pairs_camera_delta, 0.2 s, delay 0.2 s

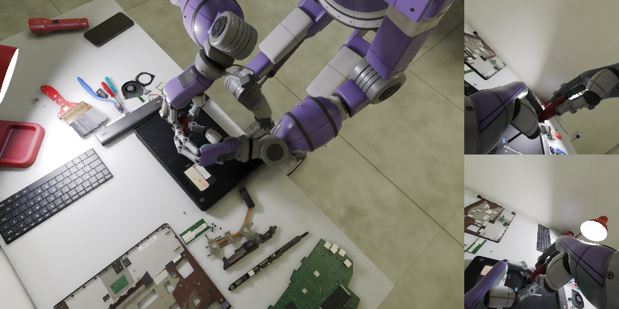R -105 -79 746, -9 50 86, -92 30 -27, 11, tips 13 37 122, 25 61 125, 5 65 125, -10 43 56. L -119 -58 786, -80 -56 24, 60 -67 45, 10, tips 16 -30 125, 20 -54 126, 4 -55 125, -10 -34 99. Base. Camera 788, 8 -45 -89

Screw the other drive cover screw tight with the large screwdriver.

R: position x=+0 y=+2 z=+6 rotation rx=+0.4 ry=+0.4 rz=+0.0 grip=-11 thumb thumb_x=+11 thumb_y=+30 thumb_z=-15 index index_x=-5 index_y=-17 index_z=-7 middle middle_x=+0 middle_y=-21 middle_z=-10 ring ring_x=+0 ring_y=+0 ring_z=+0 | L: position x=+0 y=+0 z=+1 rotation rx=+0.1 ry=+0.0 rz=+0.0 grip=+1 thumb thumb_x=+0 thumb_y=+0 thumb_z=+0 index index_x=+3 index_y=-3 index_z=+1 middle middle_x=+0 middle_y=+0 middle_z=+0 ring ring_x=+0 ring_y=+0 ring_z=+0 | base forward=+0 left=+0 turn_left=+0.0
